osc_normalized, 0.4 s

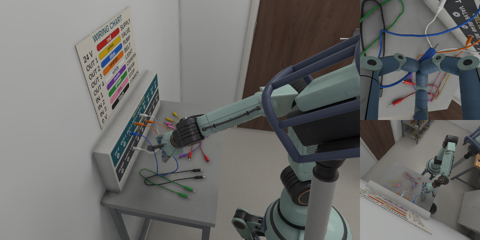R 486 122 140, 55 -25 -80, 22 -88 42, 2, tips 0 -10 132, 7 4 128, -6 7 133. Base. Camera 131 664 829, 35 -68 -64, -89 -45 -2

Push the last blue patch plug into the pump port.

[0.256, 0.510, -0.302, -0.116, -0.011, 0.528, 1.00, 0.000, 0.000, 0.000, 0.000, 0.000, 0.000, 0.000, 0.000, 0.000, 0.000, 0.000, 0.000]
